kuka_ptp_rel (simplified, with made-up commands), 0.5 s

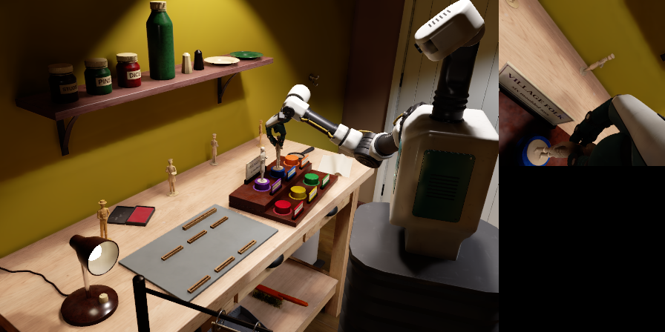R joints 25 50 91 30 -87 8, 479 -568 1073, -14 -20 -97, 96 -27 -9, 7, tips 15 35 125, 23 57 126, 7 57 125, -10 43 56, -22 42 51. Torso joints 433. Base. Camera 136 949 1684, 26 -87 -42, -95 -30 2

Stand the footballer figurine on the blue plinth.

GRIP(35.2)
SET_thumb({thumb_x -0.4, thumb_y -26.2, thumb_z 2.6})
SET_index({index_x 1.3, index_y 21.5, index_z 1.5})
SET_middle({middle_x 0.2, middle_y 20.5, middle_z 1.7})
SET_ring({ring_x -0.3, ring_y -0.9, ring_z 3.8})
SET_little({little_x -0.1, little_y -1.0, little_z 2.8})
